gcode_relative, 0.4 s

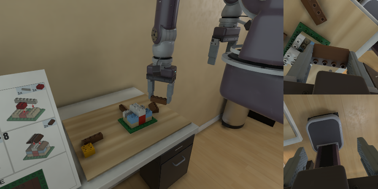R 330 -115 229, 0 0 -100, 0 -100 0, 94. L 366 152 110, -1 -1 -100, -85 -53 1, 63. Base. Camera -39 471 379, 77 -45 -45, -51 -86 1

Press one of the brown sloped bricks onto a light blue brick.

T1 G91 G1 X0.4 Y0.3 Z-0.1
T2 G91 G1 X26.3 Y36.5 Z-4.1 A0.0 B-0.1 C-22.7 S44.6
